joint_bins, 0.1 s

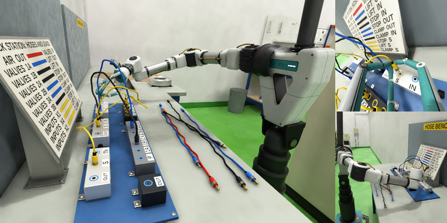R joints 86 74 -97 77 -15 40 -120, 730 -370 117, 63 66 -40, 12 -60 -79, 6, tips 0 -4 197, 14 10 199, -6 3 196. Torso joints 275. Base. Camera 682 523 354, -29 -89 -35, -96 29 6

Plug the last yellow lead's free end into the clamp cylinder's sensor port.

127 128 128 128 128 128 128 0 128 128 128 128 128 128 128 128 128 128 128 128 128
